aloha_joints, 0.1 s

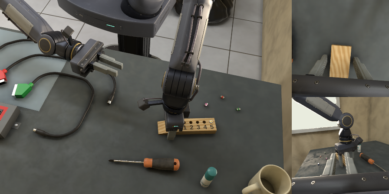R joints 7 80 51 88 64 23 31, 474 250 154, 4 100 0, 100 -4 1, 20. L joints 33 42 10 77 -30 56 -73, 507 446 14, 0 0 -100, -89 -45 1, 62. Torso joints 466. Camera 924 528 779, -52 -21 -83, -41 91 3
[0.570, 0.730, 0.177, 1.348, -0.528, 0.983, -1.275, 0.57, 0.124, 1.401, 0.883, 1.539, 1.120, 0.393, 0.540, 0.18, 0.466]

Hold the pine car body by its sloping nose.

[0.569, 0.726, 0.178, 1.347, -0.526, 0.987, -1.276, 0.57, 0.124, 1.401, 0.883, 1.539, 1.120, 0.393, 0.540, 0.18, 0.466]
